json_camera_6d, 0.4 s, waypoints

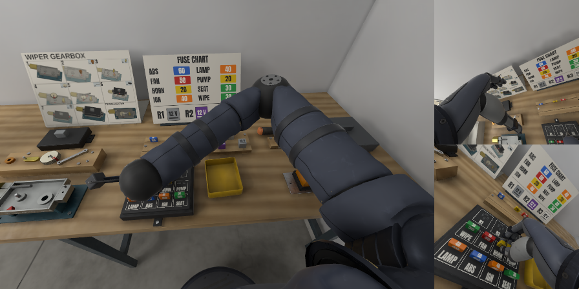R -155 108 513, -1 64 77, -8 -76 64, 2, tips 14 38 124, 24 55 125, 6 55 125, -10 43 57, -22 42 52. L -240 -307 264, 0 68 73, 34 69 -64, 96, tips 15 12 123, 21 -106 124, 4 -106 125, -13 -107 122, -28 -104 102. Base. Head -20 47. Camera 508, 0 -68 -73
{"right": {"position": [-0.155, 0.108, 0.513], "rotation": [-0.997, 0.056, -0.054, -0.078, -0.764, 0.640], "gripper": 0.002, "thumb": [0.014, 0.038, 0.124], "index": [0.024, 0.055, 0.125], "middle": [0.006, 0.055, 0.125], "ring": [-0.010, 0.043, 0.057], "little": [-0.022, 0.042, 0.052]}, "left": {"position": [-0.240, -0.307, 0.264], "rotation": [0.939, -0.251, 0.233, 0.343, 0.687, -0.641], "gripper": 0.096, "thumb": [0.015, 0.012, 0.123], "index": [0.021, -0.106, 0.124], "middle": [0.004, -0.106, 0.125], "ring": [-0.013, -0.107, 0.122], "little": [-0.028, -0.104, 0.102]}, "base": [0.000, 0.000, 0.000], "head": [-0.350, 0.821]}

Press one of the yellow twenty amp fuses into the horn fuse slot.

{"right": {"position": [-0.155, 0.123, 0.529], "rotation": [-0.997, 0.060, -0.053, -0.080, -0.762, 0.643], "gripper": 0.000, "thumb": [0.023, 0.084, 0.094], "index": [0.018, 0.031, 0.112], "middle": [0.004, 0.031, 0.109], "ring": [-0.010, 0.044, 0.056], "little": [-0.022, 0.042, 0.051]}, "left": {"position": [-0.240, -0.307, 0.265], "rotation": [0.939, -0.251, 0.233, 0.343, 0.687, -0.641], "gripper": 0.096, "thumb": [0.015, 0.012, 0.123], "index": [0.021, -0.106, 0.124], "middle": [0.004, -0.106, 0.125], "ring": [-0.013, -0.107, 0.122], "little": [-0.028, -0.104, 0.102]}, "base": [0.000, 0.000, 0.000], "head": [-0.350, 0.820]}
